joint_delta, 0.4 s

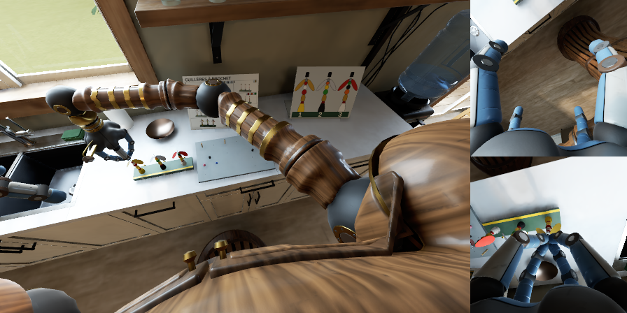R joints -15 83 -84 67 81 -93 52, 604 321 174, 0 0 -100, 87 50 0, 5, tips 0 -13 178, 12 0 178, 0 11 178, -13 1 178. L joints 99 102 -38 144 -39 107 -23, 265 360 484, 0 0 -100, 15 -99 0, 195, tips 0 110 179, 110 0 179, 0 -110 179, -110 0 179. Torso joints 428. Base. Camera 102 -16 749, 52 -17 -84, -30 -95 0

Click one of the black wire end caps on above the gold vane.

R499486496496489510498495t500524484i465500473m498469477r535500474 Lr500500500 B500500500
